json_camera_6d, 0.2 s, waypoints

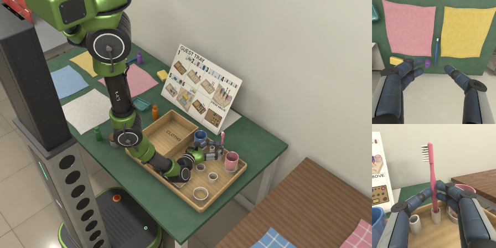R 149 100 1580, 92 -28 27, 39 65 -66, 5, tips 0 -12 145, 12 11 146, -12 11 146. L -381 -530 1936, 0 69 72, -66 -54 52, 40, tips 0 29 146, 12 -28 146, -12 -28 146. Base. Camera 1312, 0 -69 -72
{"right": {"position": [0.149, 0.100, 1.580], "rotation": [-0.007, -0.712, -0.702, 0.386, 0.646, -0.659], "gripper": 0.005, "thumb": [0.000, -0.012, 0.145], "index": [0.012, 0.011, 0.146], "middle": [-0.012, 0.011, 0.146]}, "left": {"position": [-0.381, -0.530, 1.936], "rotation": [-0.750, 0.477, -0.459, -0.662, -0.540, 0.521], "gripper": 0.040, "thumb": [0.000, 0.029, 0.146], "index": [0.012, -0.028, 0.146], "middle": [-0.012, -0.028, 0.146]}, "base": [0.000, 0.000, 0.000]}

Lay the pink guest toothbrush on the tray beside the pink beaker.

{"right": {"position": [0.149, 0.100, 1.580], "rotation": [-0.005, -0.713, -0.701, 0.386, 0.645, -0.659], "gripper": 0.008, "thumb": [0.000, -0.014, 0.145], "index": [0.012, 0.013, 0.146], "middle": [-0.012, 0.013, 0.146]}, "left": {"position": [-0.381, -0.530, 1.936], "rotation": [-0.750, 0.478, -0.457, -0.662, -0.538, 0.522], "gripper": 0.040, "thumb": [0.000, 0.029, 0.146], "index": [0.012, -0.027, 0.146], "middle": [-0.012, -0.027, 0.146]}, "base": [0.000, 0.000, 0.000]}
